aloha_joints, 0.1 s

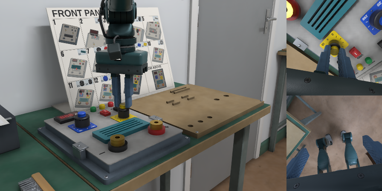R joints 113 26 -91 100 -68 95 -105, 412 -63 270, 0 0 -100, 0 -100 0, 110. L joints 36 108 -62 108 98 -63 -24, 279 541 60, 0 0 -100, 44 90 0, 17. Torso joints 368. Base. Camera -338 581 269, 94 -14 -30, -15 -99 -1
[0.636, 1.888, -1.078, 1.879, 1.705, -1.106, -0.427, 0.15, 1.975, 0.448, -1.592, 1.737, -1.186, 1.661, -1.838, 1.00, 0.368, 0.000, 0.000, 0.000]

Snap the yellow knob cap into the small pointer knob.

[0.629, 1.875, -1.088, 1.870, 1.698, -1.092, -0.427, 0.00, 1.974, 0.444, -1.592, 1.732, -1.185, 1.662, -1.839, 1.00, 0.367, 0.000, 0.000, 0.000]
